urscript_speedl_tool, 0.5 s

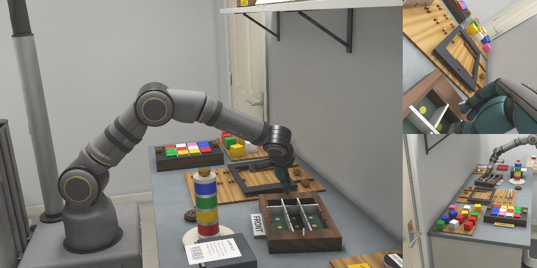R 207 495 1089, 22 98 3, 13 -6 99, 13, tips 13 26 105, 18 52 106, 4 52 105. Base. Camera 1493, -2 28 96, 100 7 0

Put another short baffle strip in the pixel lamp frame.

speedl(in_tool([0.209, 0.151, -0.047, 0.35, 0.17, 0.93]), a=5)
rq_move(213)
set_thumb([0.000, 0.003, -0.002])
set_index([0.000, 0.000, 0.000])
set_middle([0.000, 0.000, 0.000])
set_base([0.000, 0.000, 0.000])
